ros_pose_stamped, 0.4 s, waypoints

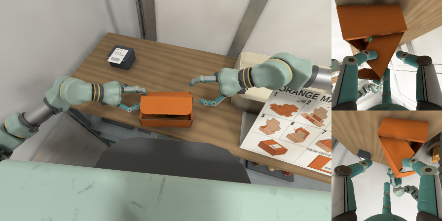R 456 -92 1035, 23 71 -67, -92 39 9, 77, tips 0 -46 146, 41 24 147, -40 24 146. L 434 146 985, 38 -75 -54, 82 54 -17, 49, tips 0 33 147, 28 -17 146, -28 -16 146. Base. Head 5 60. Camera 92 6 1478, 50 5 -87, 9 -100 0
right_pose: {position: {x: 0.4556, y: -0.0920, z: 1.0350}, orientation: {x: -0.489, y: 0.772, z: 0.258, w: 0.314}}
right_gripper: {position: 0.0770}
right_thumb: {thumb_x: 0.0000, thumb_y: -0.0457, thumb_z: 0.1465}
right_index: {index_x: 0.0408, index_y: 0.0238, index_z: 0.1466}
right_middle: {middle_x: -0.0401, middle_y: 0.0236, middle_z: 0.1461}
left_pose: {position: {x: 0.4344, y: 0.1461, z: 0.9848}, orientation: {x: 0.379, y: 0.792, z: -0.291, w: 0.379}}
left_gripper: {position: 0.0493}
left_thumb: {thumb_x: 0.0000, thumb_y: 0.0331, thumb_z: 0.1467}
left_index: {index_x: 0.0283, index_y: -0.0168, index_z: 0.1459}
left_middle: {middle_x: -0.0277, middle_y: -0.0161, middle_z: 0.1463}
base: {forward: 0.0000, left: 0.0000, turn_left: 0.000}
head: {pan: 0.095, tilt: 1.044}

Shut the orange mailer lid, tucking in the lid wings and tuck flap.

right_pose: {position: {x: 0.4501, y: -0.0649, z: 1.0630}, orientation: {x: -0.585, y: 0.763, z: 0.169, w: 0.215}}
right_gripper: {position: 0.0764}
right_thumb: {thumb_x: 0.0000, thumb_y: -0.0459, thumb_z: 0.1465}
right_index: {index_x: 0.0404, index_y: 0.0234, index_z: 0.1469}
right_middle: {middle_x: -0.0406, middle_y: 0.0242, middle_z: 0.1457}
left_pose: {position: {x: 0.4342, y: 0.1460, z: 0.9848}, orientation: {x: 0.379, y: 0.792, z: -0.292, w: 0.380}}
left_gripper: {position: 0.0473}
left_thumb: {thumb_x: 0.0000, thumb_y: 0.0333, thumb_z: 0.1465}
left_index: {index_x: 0.0273, index_y: -0.0168, index_z: 0.1470}
left_middle: {middle_x: -0.0258, middle_y: -0.0161, middle_z: 0.1464}
base: {forward: 0.0000, left: -0.0002, turn_left: 0.000}
